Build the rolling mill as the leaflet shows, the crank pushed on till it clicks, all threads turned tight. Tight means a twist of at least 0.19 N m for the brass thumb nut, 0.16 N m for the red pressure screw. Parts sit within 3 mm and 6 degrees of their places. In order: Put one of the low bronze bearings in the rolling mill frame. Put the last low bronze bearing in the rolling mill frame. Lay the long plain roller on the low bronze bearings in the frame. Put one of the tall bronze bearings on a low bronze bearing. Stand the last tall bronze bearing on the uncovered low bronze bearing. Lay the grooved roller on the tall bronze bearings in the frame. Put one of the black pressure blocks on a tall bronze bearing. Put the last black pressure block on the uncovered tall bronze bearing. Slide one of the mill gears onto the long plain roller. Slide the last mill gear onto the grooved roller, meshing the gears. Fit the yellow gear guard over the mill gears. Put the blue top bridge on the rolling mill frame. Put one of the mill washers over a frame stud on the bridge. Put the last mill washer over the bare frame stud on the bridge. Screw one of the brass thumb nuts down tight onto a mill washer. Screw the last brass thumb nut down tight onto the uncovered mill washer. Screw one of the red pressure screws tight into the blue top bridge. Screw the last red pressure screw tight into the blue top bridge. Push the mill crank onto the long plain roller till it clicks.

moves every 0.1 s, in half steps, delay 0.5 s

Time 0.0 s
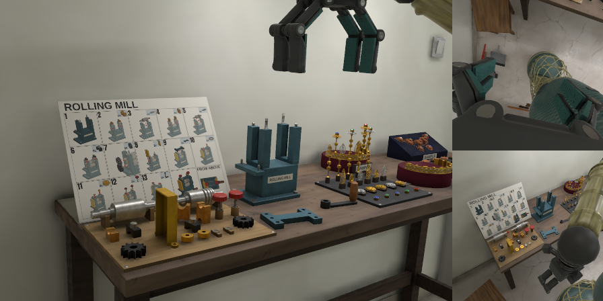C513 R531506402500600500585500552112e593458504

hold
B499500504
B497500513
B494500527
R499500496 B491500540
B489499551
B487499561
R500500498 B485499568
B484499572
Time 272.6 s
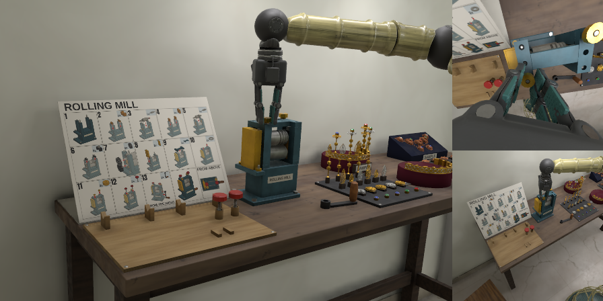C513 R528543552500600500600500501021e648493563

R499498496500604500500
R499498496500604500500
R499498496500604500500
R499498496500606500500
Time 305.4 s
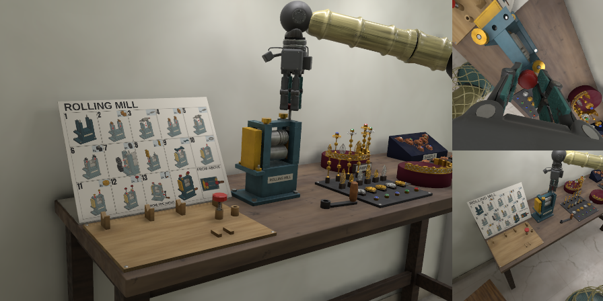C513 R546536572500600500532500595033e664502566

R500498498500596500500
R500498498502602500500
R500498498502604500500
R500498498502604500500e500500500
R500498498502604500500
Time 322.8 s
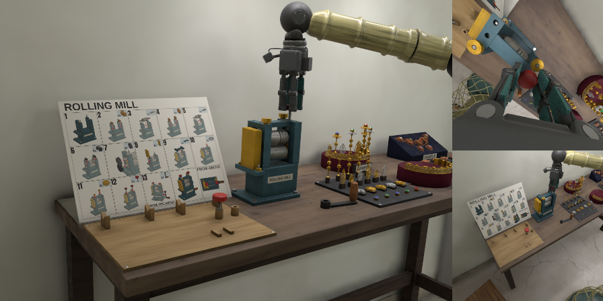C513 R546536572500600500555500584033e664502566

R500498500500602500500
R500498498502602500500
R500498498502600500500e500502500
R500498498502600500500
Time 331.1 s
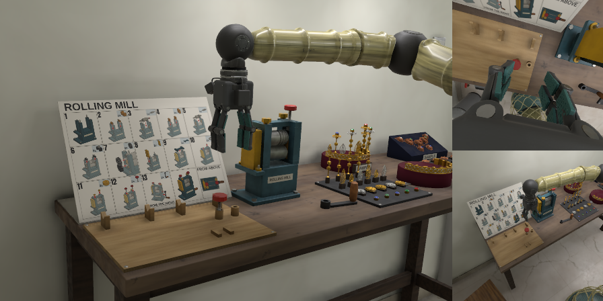C513 R503557517501600499583500557060e617499557

R500510498
hold
hold
hold
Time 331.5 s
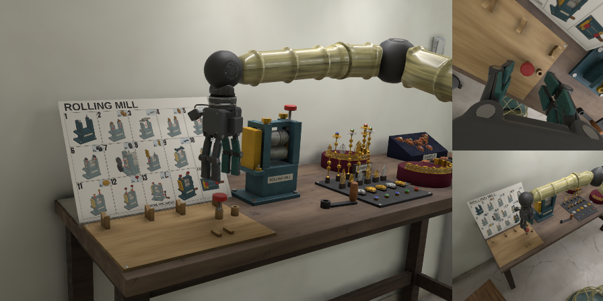C513 R499571510501600500563500577060e610504555

hold
hold
R500510498500500500486
R502520498
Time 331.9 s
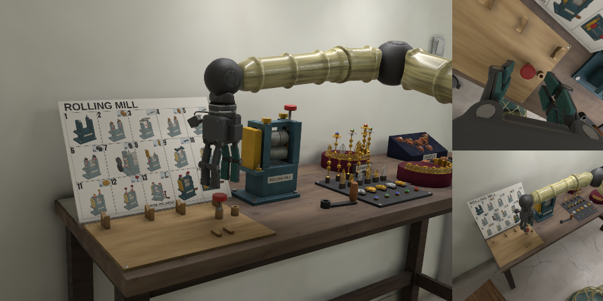C513 R499574510500600500563500578060e610505555

R500530500
R500534500e496522503
R500532500
R500524500
R500512498
R502506498
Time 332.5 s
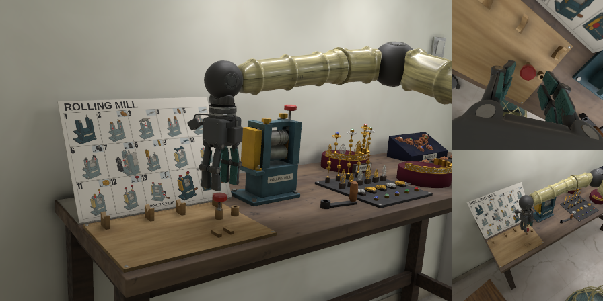C513 R499577510500600500563500578045e610506556

hold
hold
hold
R500500498500500500460
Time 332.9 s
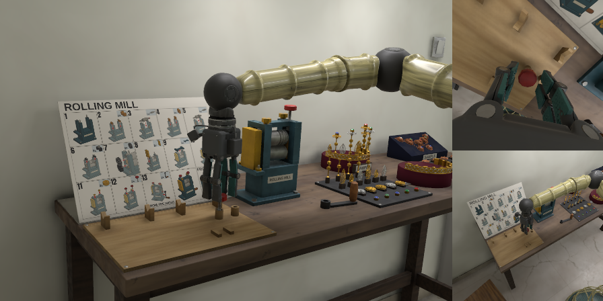C513 R499582510500600500563500578046e609509556

R500500498500500500460
R500500500500500500460
R500500500500500500490
R500498500500500500490
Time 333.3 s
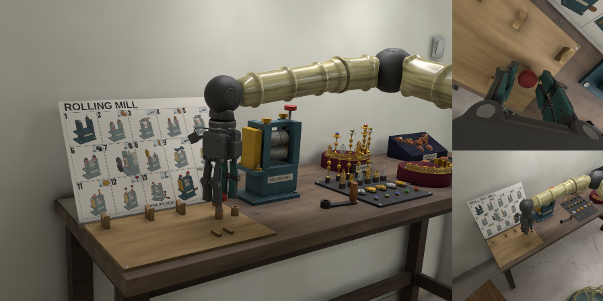C513 R499583510500600500563500578046e609510556

R500498498500500500490
hold
R500500498
hold
hold
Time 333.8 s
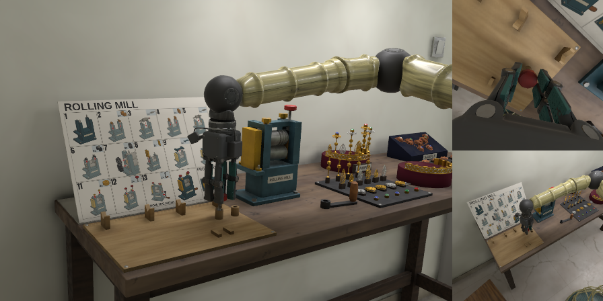C513 R499583510500600499563500578033e609510556

hold
R500486500
R500470500
R500448500
R500430498
R500410498
R502400500
R505396505500498500500
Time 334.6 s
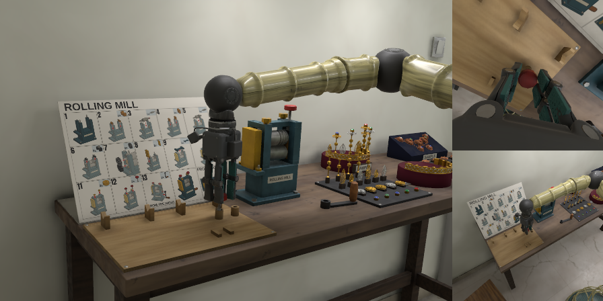C513 R499583510500600499563500578033e609509556

R508400513500494500500e514468498
R515410530500490500500e521478503
R526424547500486498500
R534438563500482500500
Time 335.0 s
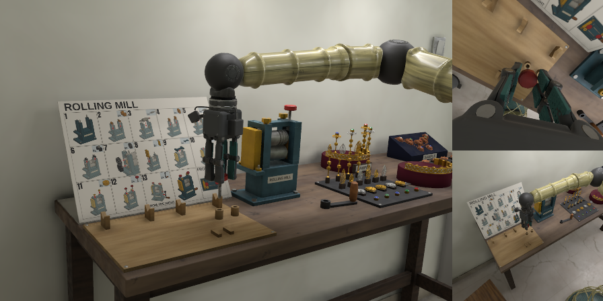C513 R499568510500600499563500578033e611503555

R540448575502478500500
R546456582502476500500
R546460584500476498500
R546462584500476498500
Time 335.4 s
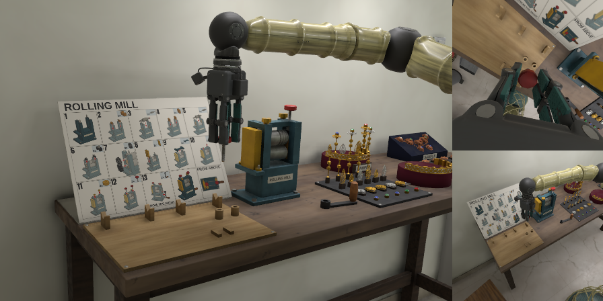C513 R501547514500600499560500580033e614496555

R544462584502476500500
R543464578502476500500
R540468571502480500500e536510510
R529484554502484500500
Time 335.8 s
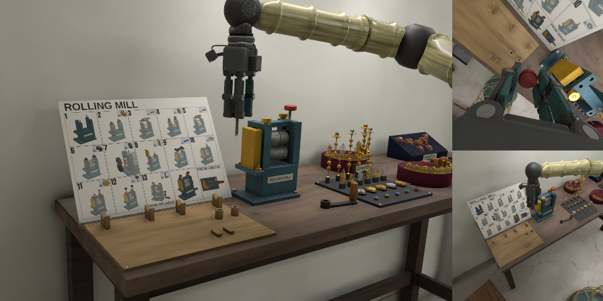C513 R509535530500600500546500589033e625494558

R520500537500488500500
R511512518
R505518507502498500500
R500516502
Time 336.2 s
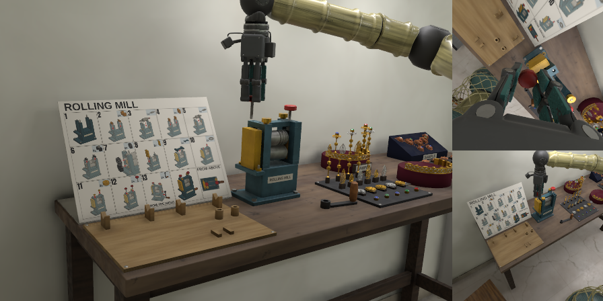C513 R519527548500600499529500596033e636494561

R500510500
R500504498
hold
hold
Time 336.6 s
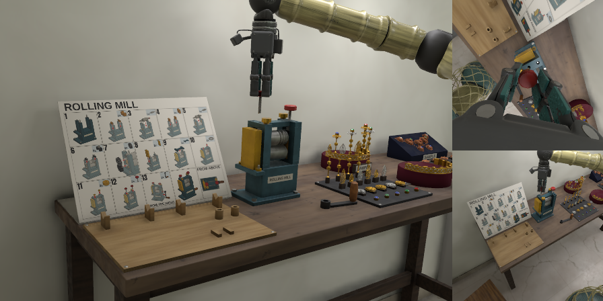C513 R524526557500600499521501598033e641497563

hold
hold
hold
hold
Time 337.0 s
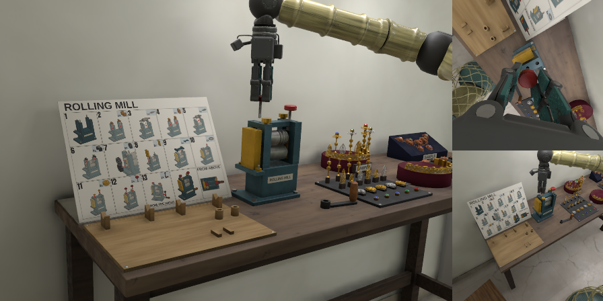C513 R524529557500600500520500598033e642498563

R502502498
R502504500498500500500
R502508500
R500510498498500500500
R500510498
R500508498
R500510498
R500510498
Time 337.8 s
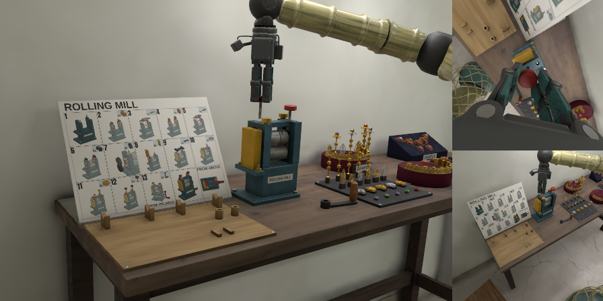C513 R524529557500600500520500598033e642498563

R500510498
R500508498
R500506498
R500504498
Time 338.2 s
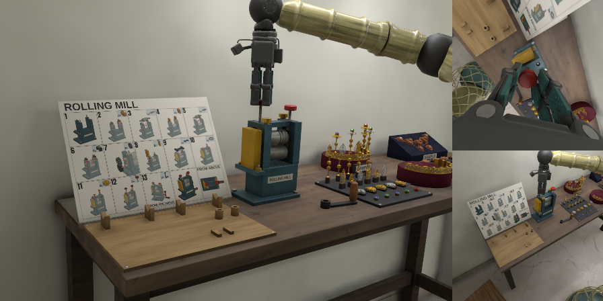C513 R524532557500600499520501598033e642499564

R502504498
hold
hold
hold
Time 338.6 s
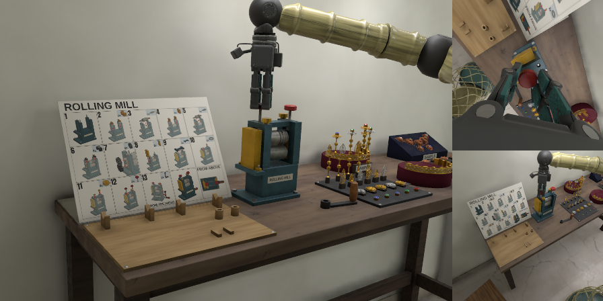C513 R524534558500600499520501598033e643500564

R500502498500526500500
R498502498502556500500
R498502498502582498500
R498502498502598498500
R500502498502604498500e498494498
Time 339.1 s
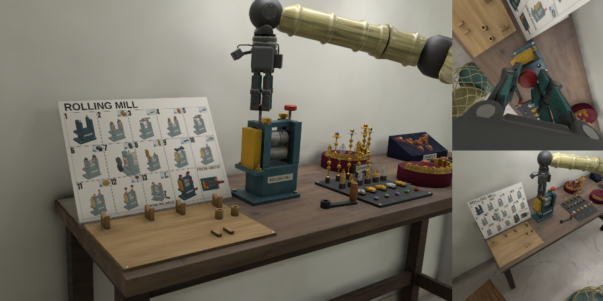C513 R524535558500600499520501598033e643500564

R500502498502604498500
R500502500502604498500
R500502500502606498500
R500502500502606498500e498496498
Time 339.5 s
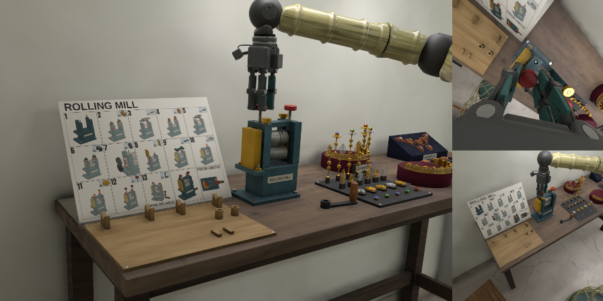C513 R524535557500600499562501579033e643499564

R500502500502604498500
R500502500500604498500
R500502500500604498500
R500502498500604498500
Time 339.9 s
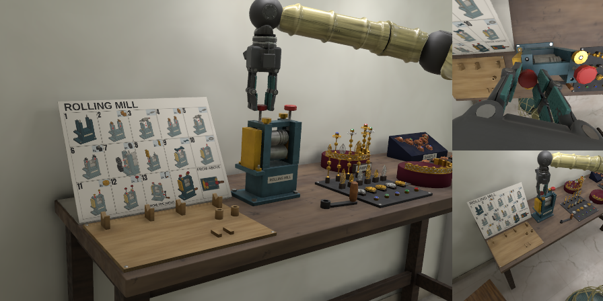C513 R524535557499600499600501502033e644496563

R502502498500604498500e498494498
R502502498498604498500
R502502498498606498500
R502502498498606498500
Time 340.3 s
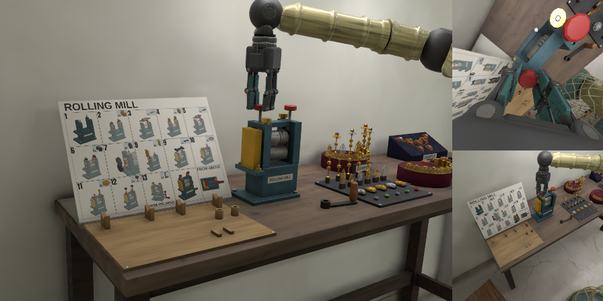C513 R524535557499600500573501431033e644495563

R502502498498604498500
R502502498498604498500e500494498
R502502498498604498500
R501502496498600498500
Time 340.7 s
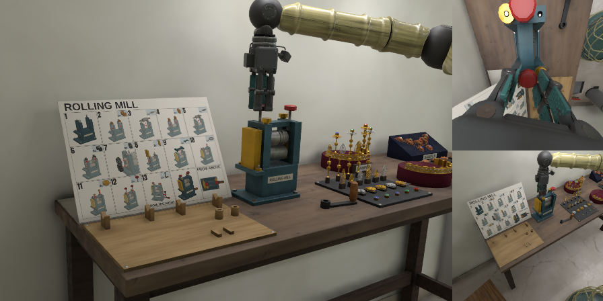C513 R524535558499600500503500400033e644493562

R501502496500588500500
R501502496500568500510e500500500
R501502496500536500509
R500502498500512500500
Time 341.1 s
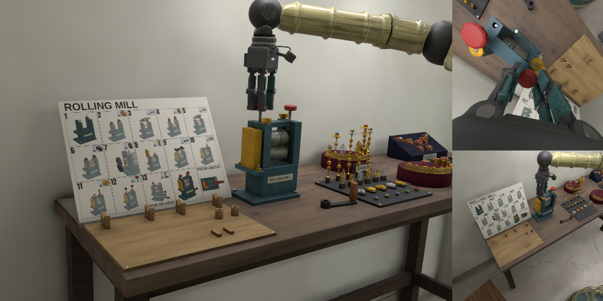C513 R524535558500600500439500421033e644491562

hold
R500498498500494500500
R500498498500468500500
R500498498500442500500
